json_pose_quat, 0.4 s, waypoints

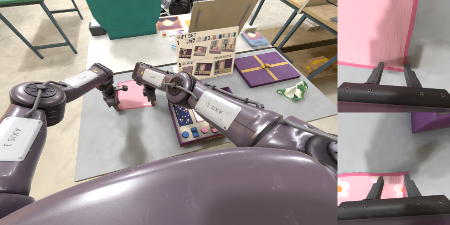R 605 -30 14, 0 0 -100, -100 7 0, 47. L 621 189 14, 0 0 -100, -100 7 0, 47. Base. Head -14 60. Camera 120 -15 692, 48 -12 -87, -24 -97 0
{"right": {"position": [0.605, -0.030, 0.014], "rotation": [0.001, 0.683, -0.730, 0.000], "gripper": 0.047}, "left": {"position": [0.621, 0.189, 0.014], "rotation": [0.002, -0.684, 0.730, 0.001], "gripper": 0.047}, "base": [0.000, 0.000, 0.000], "head": [-0.246, 1.048]}

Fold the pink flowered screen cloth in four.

{"right": {"position": [0.604, -0.030, 0.011], "rotation": [0.002, 0.683, -0.730, -0.001], "gripper": 0.039}, "left": {"position": [0.619, 0.189, 0.010], "rotation": [0.002, -0.683, 0.730, 0.002], "gripper": 0.039}}
